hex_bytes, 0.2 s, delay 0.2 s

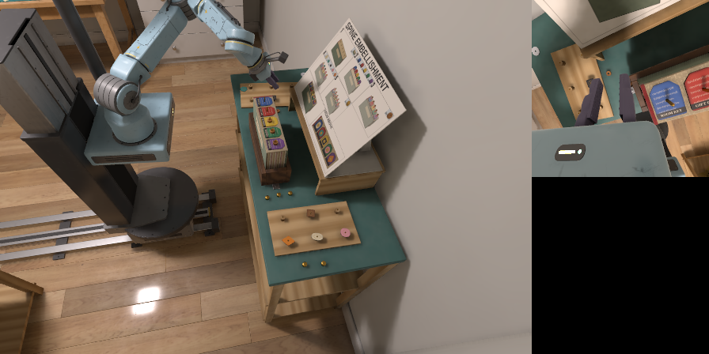R 58 685 845, 62 79 -2, -2 -1 -100, 26. Base. Camera 1670, 3 83 55, 100 -4 0

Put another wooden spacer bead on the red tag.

6BE75E9B080E8127E1A42800800800
